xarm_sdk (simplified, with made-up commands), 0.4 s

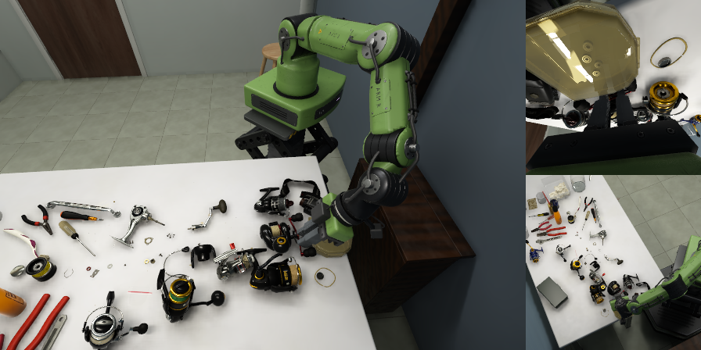R 333 -383 30, -42 -33 -85, 62 -79 0, 16. Camera 461 -681 587, -44 51 -74, 76 65 0
arm.set_servo_cartesian([333.2, -382.8, 30.4, -180.0, 32.2, 38.1])
arm.set_gripper_position(141)

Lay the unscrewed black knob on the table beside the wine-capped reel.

arm.set_servo_cartesian([333.9, -382.8, 29.2, -179.9, 32.2, 38.1])
arm.set_gripper_position(0)
